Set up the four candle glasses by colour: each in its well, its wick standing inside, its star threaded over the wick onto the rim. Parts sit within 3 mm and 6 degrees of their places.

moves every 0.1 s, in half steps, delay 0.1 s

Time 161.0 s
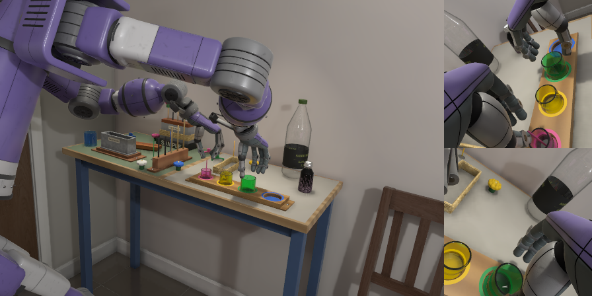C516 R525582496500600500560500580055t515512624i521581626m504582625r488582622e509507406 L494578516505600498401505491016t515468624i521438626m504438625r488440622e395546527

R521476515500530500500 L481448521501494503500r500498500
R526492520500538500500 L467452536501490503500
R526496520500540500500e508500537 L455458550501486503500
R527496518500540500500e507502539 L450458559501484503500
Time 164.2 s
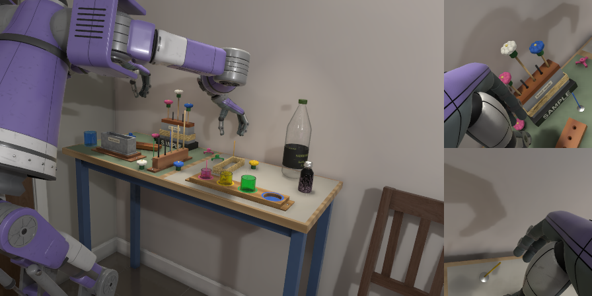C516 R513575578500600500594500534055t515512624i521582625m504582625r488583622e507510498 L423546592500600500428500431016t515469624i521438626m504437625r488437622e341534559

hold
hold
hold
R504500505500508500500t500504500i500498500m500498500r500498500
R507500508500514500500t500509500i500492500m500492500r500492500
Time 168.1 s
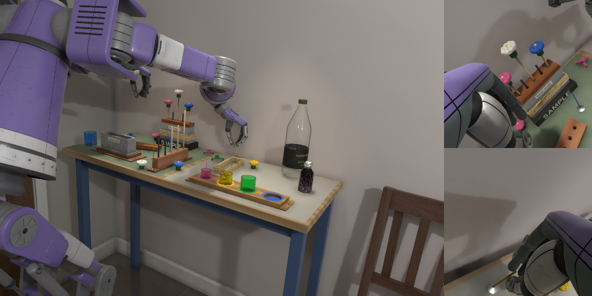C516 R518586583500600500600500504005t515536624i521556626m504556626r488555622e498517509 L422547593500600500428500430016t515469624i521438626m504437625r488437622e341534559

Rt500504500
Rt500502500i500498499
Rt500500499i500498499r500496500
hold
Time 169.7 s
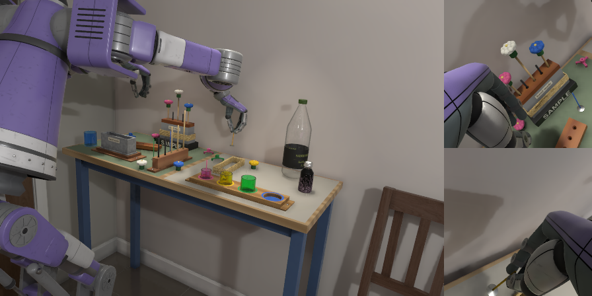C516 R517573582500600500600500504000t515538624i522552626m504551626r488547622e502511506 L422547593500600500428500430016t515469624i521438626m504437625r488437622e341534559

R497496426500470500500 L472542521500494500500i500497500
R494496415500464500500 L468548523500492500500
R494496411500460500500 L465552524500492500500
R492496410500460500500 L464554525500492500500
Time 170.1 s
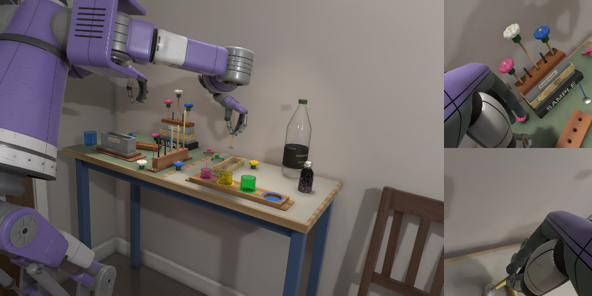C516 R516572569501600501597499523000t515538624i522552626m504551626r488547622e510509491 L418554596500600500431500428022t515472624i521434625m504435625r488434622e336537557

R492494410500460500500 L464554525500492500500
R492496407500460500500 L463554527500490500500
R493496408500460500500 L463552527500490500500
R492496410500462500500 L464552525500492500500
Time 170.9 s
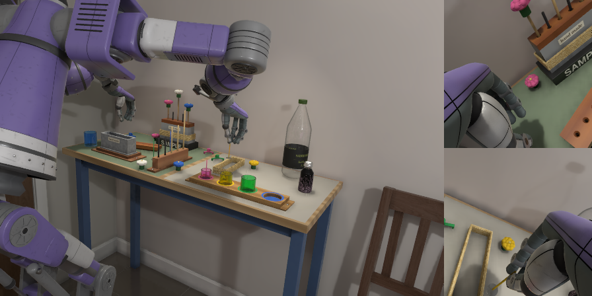C516 R512570531501600502570498572000t515538624i522552626m504551626r488547622e512496443 L403576608500600500440499420022t515472624i521434626m504434625r488434622e326544550

R493498413500462500500 L472542521500492500500
R493500413502462501500 L479530516
R494500427502468501500 L490514508
R496502447500476500500 L496506502
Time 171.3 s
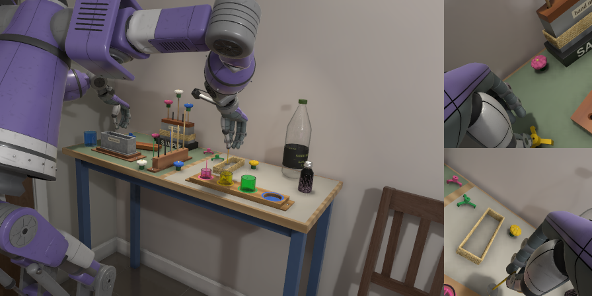C516 R510570513501600503548497588000t515538624i522552626m504551626r488547622e503487424 L397584612500600500444499417022t515472624i521434626m504434625r488434622e324546548

R498502471499488502500
hold
hold
R501500503500500500500
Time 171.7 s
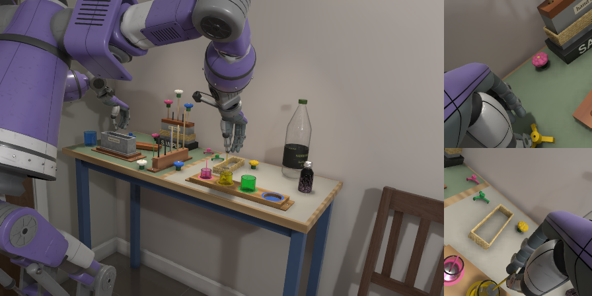C516 R510570506500600503538497593000t515538624i522552626m504551626r488547622e499481419 L397585612500600500444500417022t515472624i521434626m504434625r488434622e324546547

R499504502 L500502500
R500520500502500501500 L502516501501502498500
R500536500504500500500 L502532501501506498500
R502546501 L503542499
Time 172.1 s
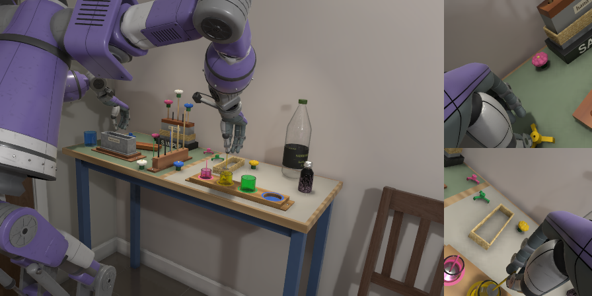C516 R510571506500600504538496593000t515538624i522552626m504551626r488547622e499482420 L397586612500600500444500417022t515472624i521434626m504434625r488434622e324547547

R502546501 L500540500
R500540500e509532505 L500534500
R500528500e503530499 L500524500
R500518500e500520496 L500516500
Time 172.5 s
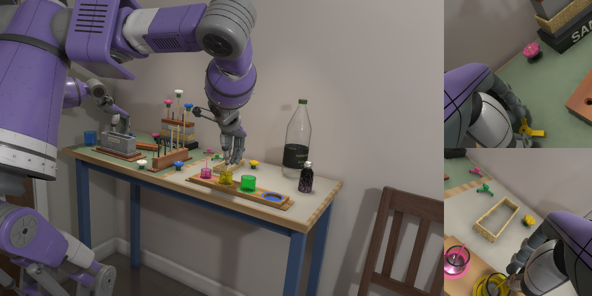C516 R510580506500600506538495593000t515538624i522552626m504551626r488547622e501489420 L397594612500600500442500419022t515472624i521434626m504434625r488434622e324549545

R501510498e499512497 L500510500
R501504498e498508496 L500504500
Re498506499
hold
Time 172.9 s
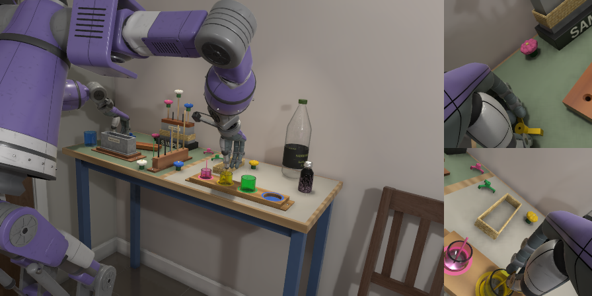C516 R510583506500600505537495593000t515538624i522552626m504551626r488547622e501492420 L397597612500600500442500419022t515472624i521434626m504434625r488434622e325549545

hold
Lt500497500i500503500m500502500r500503500
R499502502t500501500i500499500 Lt500495500i500505500m500504500r500506500
Rt500499500i500501500m500501500r500501500 L500502500t500495500i500506500m500504500
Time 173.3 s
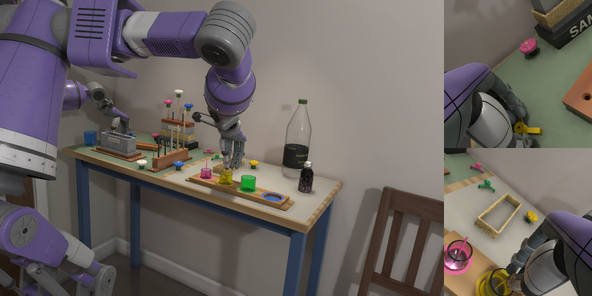C516 R510583506500600505538495593000t515538624i522552626m504551626r488547622e501493420 L397597612500600500442500419019t515470624i521436626m504436625r488436622e325549545

Rt500498500i500501500m500502500r500502500 Lt500496500i500506500m500505500r500506500
Rt500497500i500502500m500503500r500503500 Lt500496500i500506500m500505500r500506500
R501496498t500497500i500503500m500503500r500503500 L500496500t500496500i500506500m500505500r500506500
R500480500t500493500i500510500m500510500r500512500 L500484500t500501500i500507500m500505500r500506500
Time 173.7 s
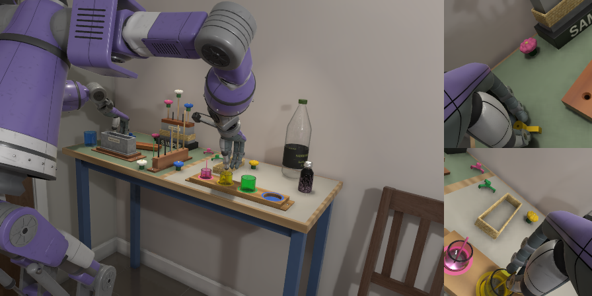C516 R510583506500600505538495593002t515536624i522553626m504553625r488549622e501493420 L397597612500600500442500419009t515466624i521442626m504441625r487443622e325550545

R500460500t500488500i500514500m500511499r500517500 L500470500t501496499i500503499m500500499
R500440500t500484500i500517500m500515500r500520500 L500458500t501494498e492482514
R497432505t500483500i499517500m500517500r500518500 L497452501t501491498i500503498m501501499r500502499
R478440538497492501500t500483500i499517500m500518501r500518500 L487452502499498502500
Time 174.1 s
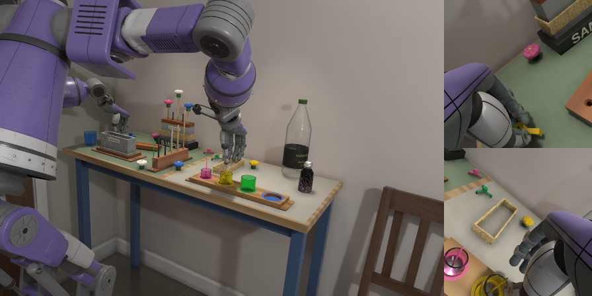C516 R510576506500600505538495592028t515524624i522568626m504565625r488567622e499488418 L397592612500600500442501419007t515466625i521445626m504442625r487448622e324548546

R458452573497486501500t500490500m500513500 L477456503499494502500t500494499m500504500r500502500
R445458591500482500500t500496500 L461462507500490500500
R444454592500482500500 L445466507500486500500
R443452590500480500500r500501500 L437470505498484499500
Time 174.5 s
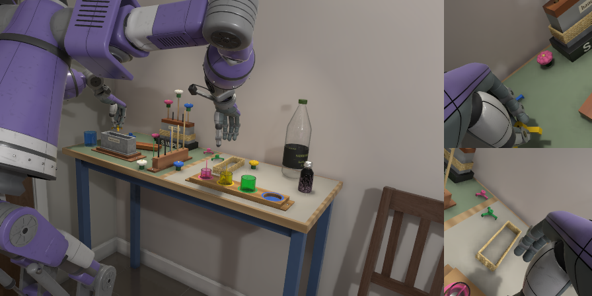C516 R501564521499600504528496596061t514509624i521584626m504584625r487584622e506486429 L391582613500600500446500416006t515465625i522445626m504442626r487451622e318544547

R443454590500482500500 L436468507500484500500
R440454590500482500500 L436470507500484500500
R437456588500480500500 L438470508500484500500
R432458588500480500500 L436470507500484500500
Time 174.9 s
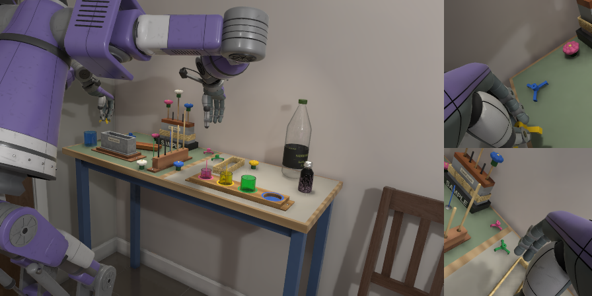C516 R491555536499600504517497598061t514509624i521584626m504584625r487585622e511492441 L380576614500600501455501411006t515465625i522445626m503443626r487451622e311542545

R431462587500480500500 L438468508499484502500
R426468587500480500500e508536618 L438468508499484502500
R422474582500480500500 L438468508500486500500
R417478579500478500500 L436470507498484499500
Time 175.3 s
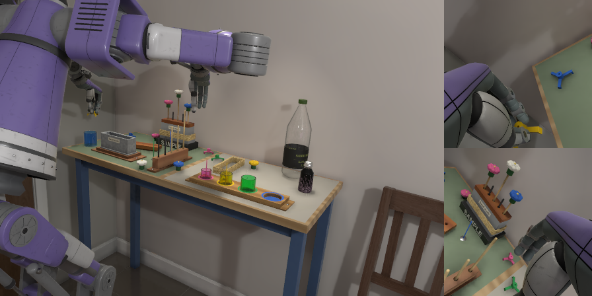C516 R477548554498600503503497600061t514509624i521584626m504584625r487585622e515501463 L367570616500600500465500406006t515465625i522445626m503443626r487451622e304538543

R412484576500478500500 L436468507500484500500e465472489
R409494569501478498500 L439470506500484500500e467472490
R403502564501478498500 L440470507500486500500
R398510559500476500500 L449476505500488500500
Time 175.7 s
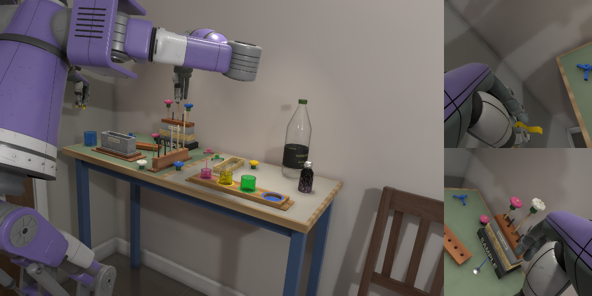C516 R459544570498600502487498599061t514509624i521584626m504584625r487585622e512506487 L354563617500600500476500403006t515465625i522445626m503443626r487451622e297533541

R511500493500502500500 L500500500500500500500
hold
hold
L496502502
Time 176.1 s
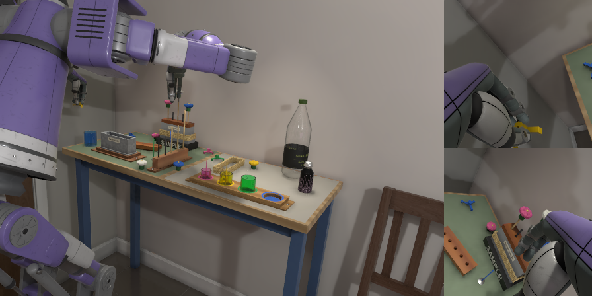C516 R456545572499600502484498599061t515509624i521584626m504584625r487585622e510507491 L352562617500600500477500403006t515465625i522445626m503443626r487451622e296532541

hold
L500500500
Le510514499
Le515524497
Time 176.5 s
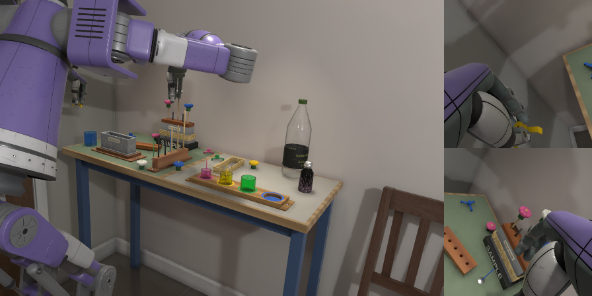C516 R456545572499600502484498599061t515509624i521584626m504584625r487585622e510507491 L352562617500600500478500403006t515465625i522445626m503443626r487451622e296532541

Le518526497
hold
hold
R500500500
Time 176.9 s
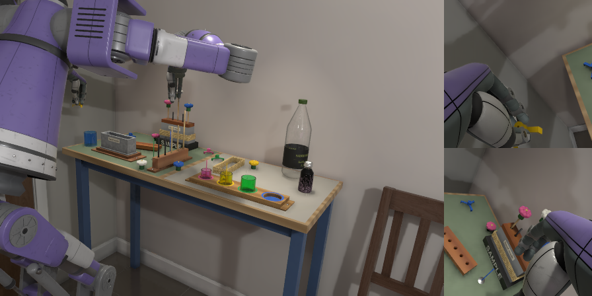C516 R456545572499600502484498599061t515509624i521584626m504584625r487585622e510507491 L352562617500600500478500403006t515465625i522445626m503443626r487451622e299537540

hold
R500500500t500502500i500499500m500498500r500498500 L503500499
R494512494500498500500t500508500i500493500m500492500r500492500 L525498494500506500500
R487528490500496500500t500512500i500489500m500488500r500488500 L553496485500514500500
R480542486498492499500t500511500i500489500m500488500r500488500 L583496477500520500500
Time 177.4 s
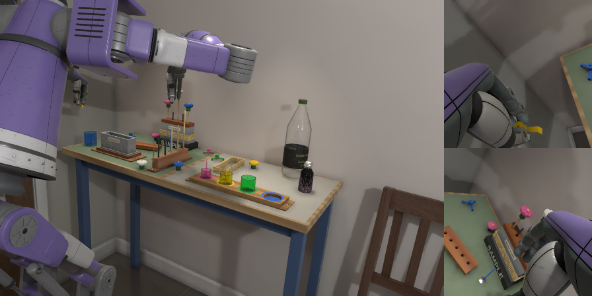C516 R455546572499600502483498599051t515514625i521580626m504579625r487580622e510507491 L355562617500600500475500403006t515465625i522445626m503443626r487451622e299537540

R477548484498490499500t500510500i500488500m500488500r500487500 L598496471500522500500
R474554480498490499500t500510500i500491500m500490500r500494500 L606496469500526500500
R474556480500490500500t500509500i500493500m500495500r500494499 L609494468500526500500
R476554481500490500500t500504500i500495500m500497500 L609494468500526500500
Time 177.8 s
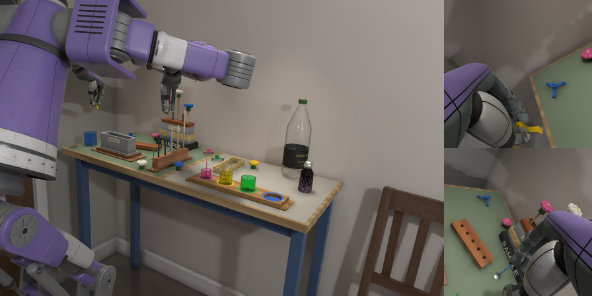C516 R450556568499600501477499597024t515527625i521566626m504564625r487567622e510511491 L375561610500600500459500409006t515465625i522445626m503443626r487451622e308540545

R476554481500490500500t500501499i500497499r500497500 L606494469500526500500
R476554481498490499500t501504499i500496499m500497500 L605494471500526500500
R476552481498490499500t500502500i501500500m500499500 L603494470498524499500
R480546483500490500500 L590496474498520499500
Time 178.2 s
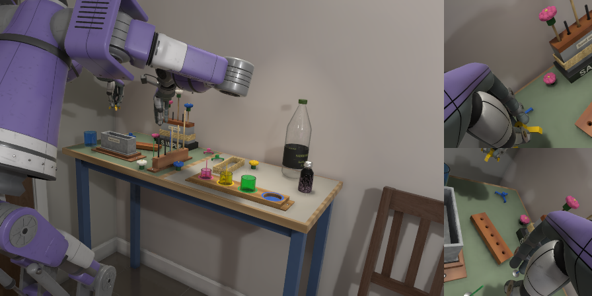C516 R445569564500600500469500595015t515532624i521561625m504562625r487563622e508518490 L400560603500600500442500419006t515465625i522445626m503443626r487451622e325542551

R485532489500494500500i500501500 L564496482500516500500
R491518492500496500500 L536498491
hold
hold
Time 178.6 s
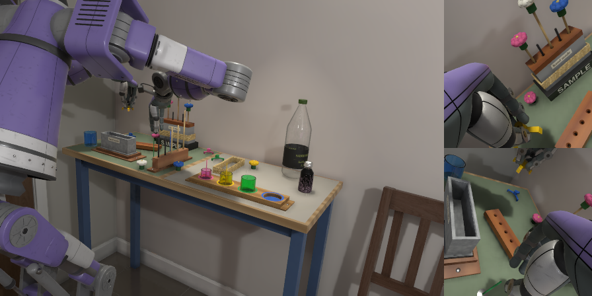C516 R443573562500600500466500594016t515531624i521562625m504562625r487563622e508520490 L409559601500600500436500423006t515465625i522445626m503443626r487451622e331542553

L498500499
hold
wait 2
R501500503
hold
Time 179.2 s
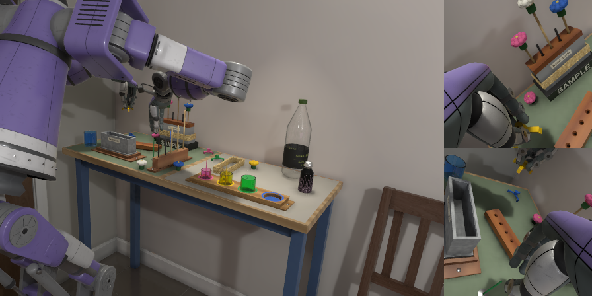C516 R443573562500600500466500594016t515531624i521562625m504562625r487563622e508520490 L408559600500600500436500423006t515465625i522445626m503443626r487451622e331542553

hold
hold
R500520500
R499540497
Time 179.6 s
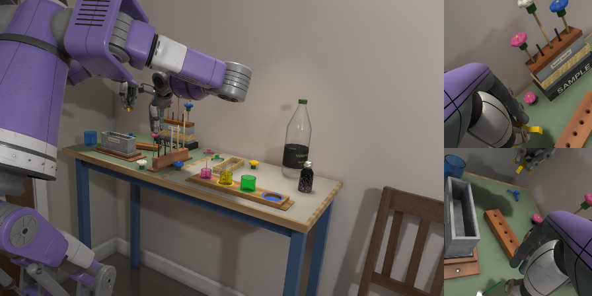C516 R443573563500600500466500594016t515531624i521562625m504562625r487563622e508520490 L408559600500600500436500423006t515465625i522445626m503443626r487451622e331542553

R499546497
R500538500
R500528500
R500520500
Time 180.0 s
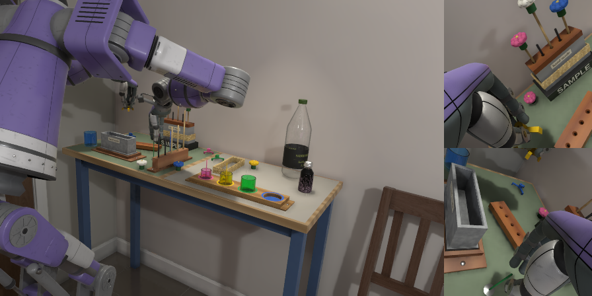C516 R443582563500600500466500594016t515531624i521562625m504562625r487563622e507523489 L408559600500600500436500423006t515465625i522445626m503443626r487451622e331542553

hold
hold
hold
Rt500505500i500495500m500495500r500494500
hold
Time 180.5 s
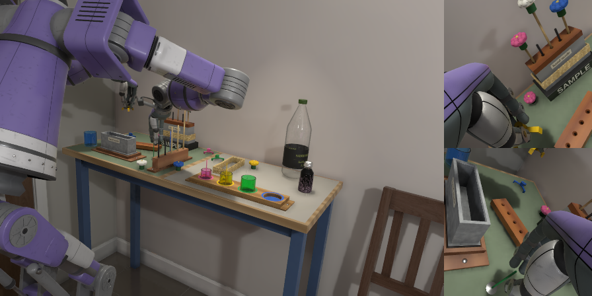C516 R443584562500600500466500594015t515532624i521562625m504562626r487563622e506524489 L408559600500600500436500423006t515465625i522445626m503443626r487451622e331542553

Rt500505500i500495500m500494500r500494500
Rt500505500i500495500m500494500r500494500
Rt500505500i500495500m500494500r500494500
Rt500505500i500495500
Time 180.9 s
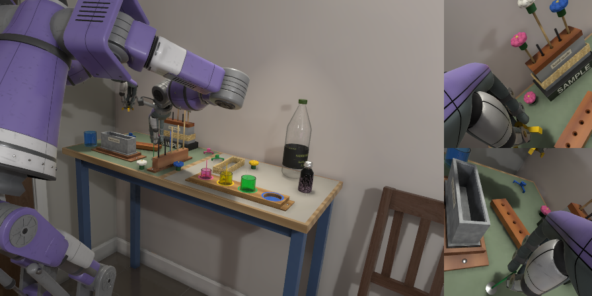C516 R443584563500600500466500594001t515538625i521555626m504554626r487554622e506524489 L408559600500600500436500423006t515465625i522445626m503443626r487451622e331542553

R500490500t500501499i500499499m500499499r500495500
R500474500i500499499
R504452500
R512434495e514462496
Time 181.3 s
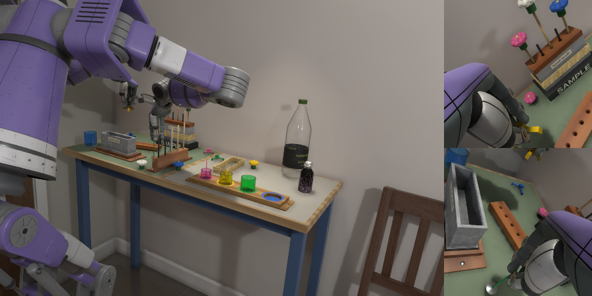C516 R443580563500600500466500594000t515539624i521554625m504551625r487549622e507523489 L408559600500600500436500423006t515465625i522445626m503443626r487451622e331542553

R514440496e515462495
R508466498
hold
hold
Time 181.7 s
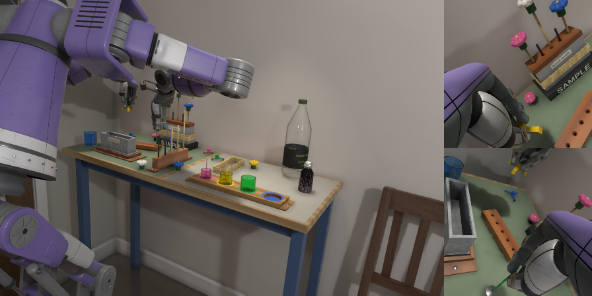C516 R445571562500600500466500594000t515539624i521554625m504552625r487548622e509517488 L408559600500600500436500423006t515465625i522445626m503443626r487451622e331542553

R503472499 L500490500
R506440497502502501500t501501500 L500482500
R516414493502506501500 L500472500
R528404488502510501500 L500468500
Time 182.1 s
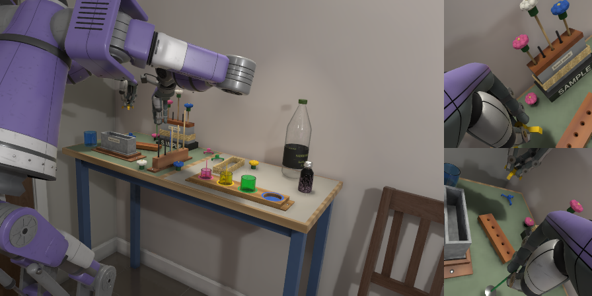C516 R446563562499600501467499594000t515539624i521554625m504552625r487548622e510515488 L408557600500600500436500423006t515465625i522445626m503443626r487451622e331542553

R544406484502514501500 L500464500
R560416477503518502500 L502466501e502480513
R576440468503524502500 L500472500
R591464463502528501500 L500480500
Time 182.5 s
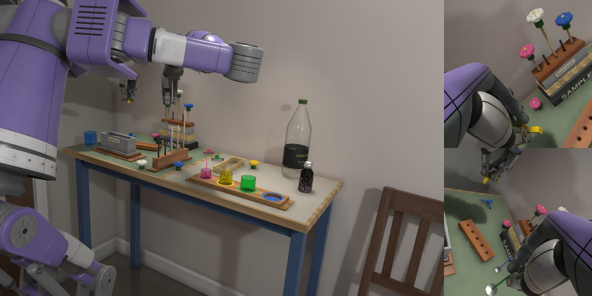C516 R455545558499600503477497597000t515539624i521554625m504552625r487548622e513506480 L409550601500600500436500423006t515465625i522445626m503443626r487451622e332538556

R597496461502530501500
R599518461502532501500
R597536461502532501500
R594546462503530499500
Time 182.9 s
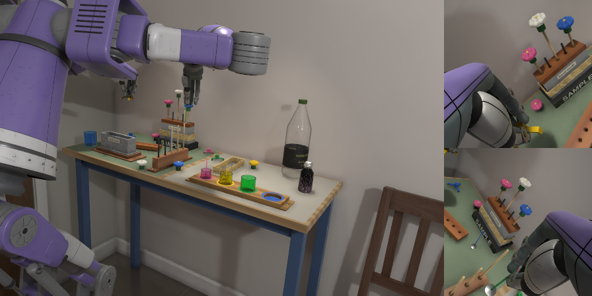C516 R475545550499600505499495600000t515539624i521554625m504552625r487548622e515500460 L409548601500600500436500423006t515465625i522445626m503443626r487451622e333537557

R590550465504528500500 L500500500
R590550465504528500500
R573536471503524499500t500501500
R555524477501518498500
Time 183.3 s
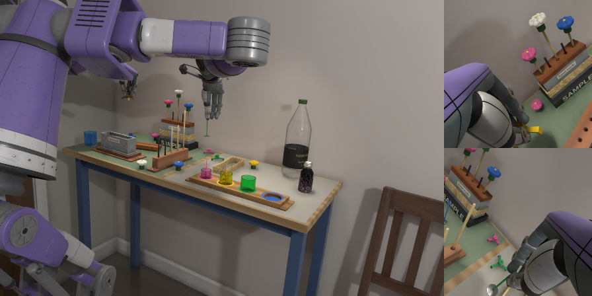C516 R494554542499600508519492598000t515539624i521554625m504552625r487548622e513494445 L409548600500600500436500423006t515465625i522445626m503443626r487451622e333537557

R529512489500510500500
R512504495
hold
hold
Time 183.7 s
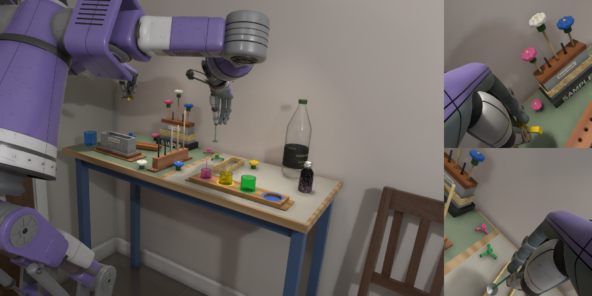C516 R499557540500600508525492596000t515539624i521554625m504552625r487548622e512492442 L409548601500600500436500423006t515465625i522445626m503443626r487451622e333537557

hold
hold
R499500502
hold
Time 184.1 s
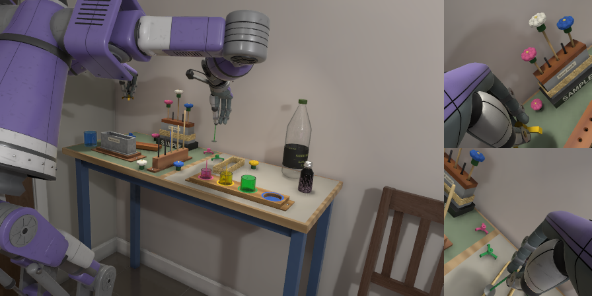C516 R499556540500600508525492597000t515539624i521554625m504552625r487548622e512492442 L409548601500600500436500423006t515465625i522445626m503443626r487451622e333537557

R499500502
hold
hold
hold
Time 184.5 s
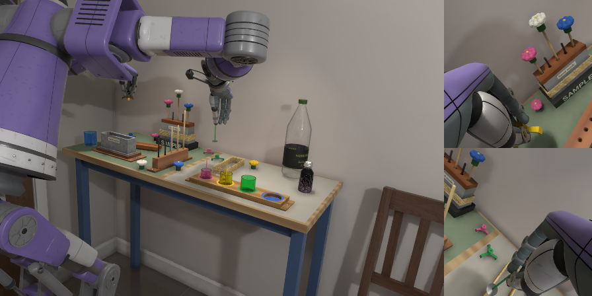C516 R499556540500600508525492597000t515539624i521554625m504552625r487548622e512492442 L409548601500600500436500423006t515465625i522445626m503443626r487451622e333537557

B498499496
B492495485
B483489469
R501500494 B473483453
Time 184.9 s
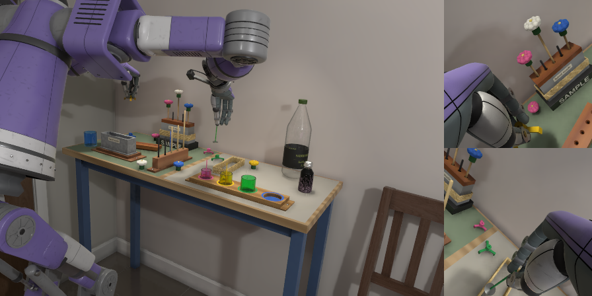C516 R501557536500600508527493596000t515539624i521554625m504552625r487548622e512493439 L413549598500600500434500425006t515465625i522445626m503443626r487451622e335537556

B465479440
B460476431
B457475426
B458476428
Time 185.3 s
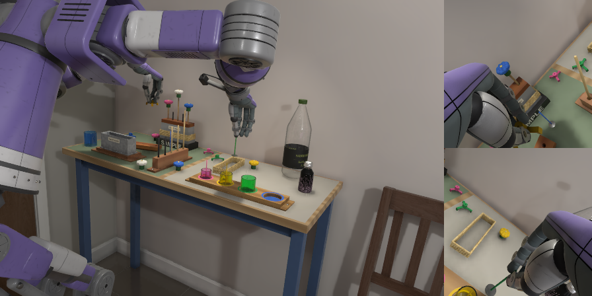C516 R517557497501600508544492590000t515539624i521554625m504552625r487548622e511492404 L441548574500600500422500438006t515465625i522445626m503443626r487451622e355537548

B460477431
B466480440
B475484454
B483489469
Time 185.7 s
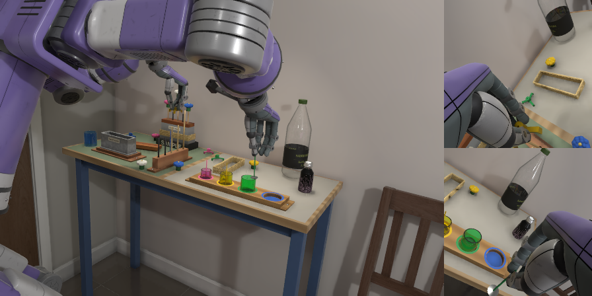C516 R525556454503600508560492580000t515539624i521554625m504552625r487548622e501492362 L465548544500600500412500453006t515465625i522445626m503443626r487451622e376537534

B492495486
hold
hold
hold
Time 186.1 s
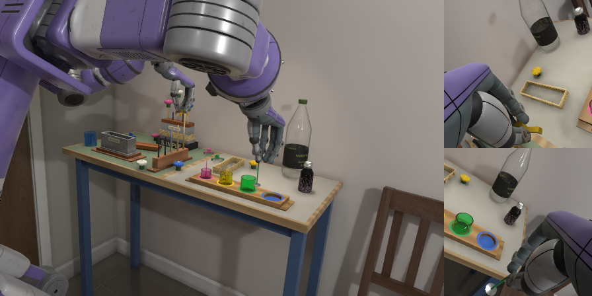C516 R526557446503600508563492577000t515539624i521554625m504552625r487548622e497492350 L469548538500600500410500457006t515465625i522445626m503443626r487451622e382537529

hold
hold
hold
hold
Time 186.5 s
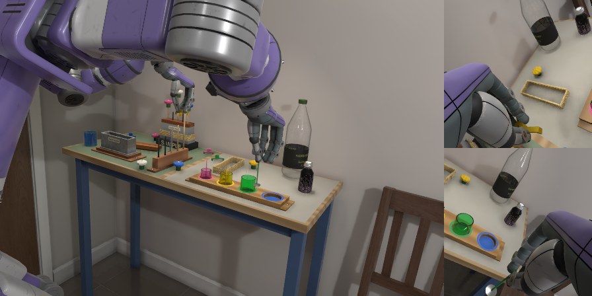C516 R526557446503600507563492578000t515539624i521554625m504552625r487548622e497492351 L469548538500600500410500457006t515465625i522445626m503443626r487451622e382537530

L521512484500492500500
L541526466500484500500
L561540450500476500500
L572546445500472500500
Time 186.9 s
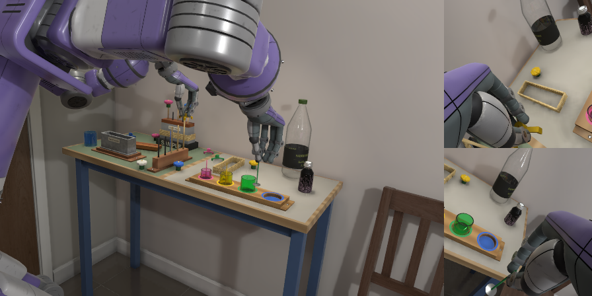C516 R526557446503600507563492577000t515539624i521554625m504552625r487548622e497492351 L474552534500600500413500450006t515465625i522445626m503443626r487451622e386538528

L577550439500470500500
L575548439501470498500
L577550436501468498500
L577548436502468501500e577498439
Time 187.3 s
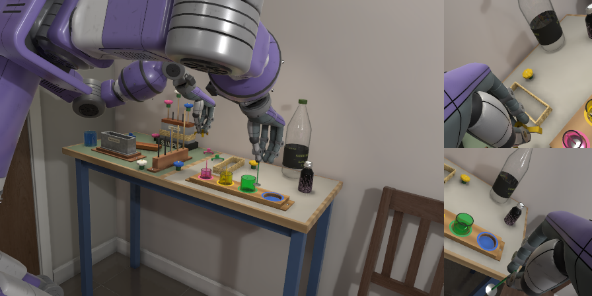C516 R526557446503600507563492577000t515539624i521554625m504552625r487548622e497492351 L490562521500600500426500433006t515465625i522445626m503443626r487451622e401542518

L576548438502470501500e576478449
L574546441501472498500e573462459
L560540452501476498500e562462465
L543528465501482498500e547468472
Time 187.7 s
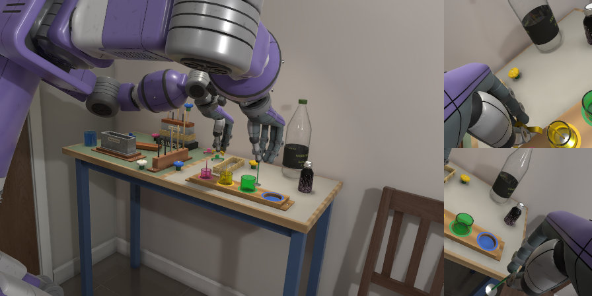C516 R526557446503600507563492577000t515539624i521554625m504552625r487548622e497492351 L505572509500600500442500419006t515465625i522445626m503443626r487451622e416539506

L524514482
L508504493
L500500500498500499500
hold
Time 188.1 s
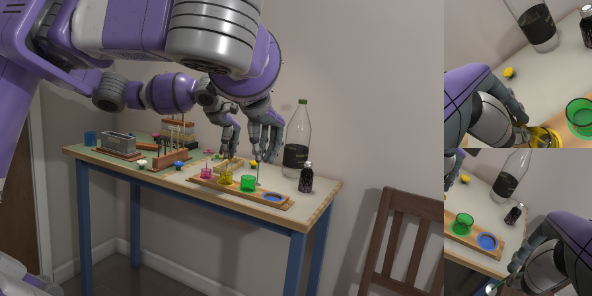C516 R526557446503600507563492578000t515539624i521554625m504552625r487548622e497492351 L509575505500600500447500415006t515465625i522445626m503443626r487451622e423534502

L499502502
L501514503500496500500e502496501
L502524501500494500500e503490502
L502526501e505490503
